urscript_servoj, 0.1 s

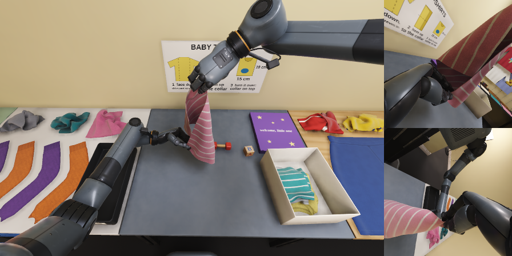R joints 102 68 -101 95 -23 57 51, 538 -24 460, 42 40 -81, -74 67 -6, 0, tips 13 40 123, 24 49 124, 6 53 127, -13 48 121. L joints 23 17 -14 72 101 -73 -4, 532 13 180, -55 -80 -23, -82 57 0, 0, tips 14 -41 123, 24 -50 125, 6 -48 125, -13 -48 121. Torso joints 776. Base. Head 0 49. Camera 129 0 748, 66 0 -75, 0 -100 0
servoj([1.7829, 1.1804, -1.7558, 1.6502, -0.3988, 0.9922, 0.8931]) # right
rq_move(255) # right
set_thumb([0.013, 0.040, 0.123]) # right
set_index([0.024, 0.049, 0.124]) # right
set_middle([0.006, 0.053, 0.127]) # right
set_ring([-0.013, 0.048, 0.121]) # right
servoj([0.4037, 0.3050, -0.2514, 1.2578, 1.7679, -1.2714, -0.0775]) # left
rq_move(255) # left
set_thumb([0.014, -0.041, 0.123]) # left
set_index([0.024, -0.050, 0.125]) # left
set_middle([0.006, -0.048, 0.125]) # left
set_ring([-0.013, -0.048, 0.121]) # left
set_torso([0.776])
set_base([0.000, 0.000, 0.0000])
set_head([0.0016, 0.8495])

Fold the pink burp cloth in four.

servoj([1.7834, 1.1791, -1.7559, 1.6493, -0.3989, 0.9923, 0.8934]) # right
rq_move(254) # right
set_thumb([0.021, 0.074, 0.106]) # right
set_index([0.022, 0.028, 0.114]) # right
set_middle([0.006, 0.039, 0.119]) # right
servoj([0.4036, 0.3057, -0.2509, 1.2550, 1.7676, -1.2727, -0.0795]) # left
set_thumb([0.021, -0.074, 0.107]) # left
set_index([0.022, -0.029, 0.114]) # left
set_middle([0.006, -0.038, 0.119]) # left
set_base([0.000, 0.000, -0.0001])
set_head([0.0004, 0.8499])
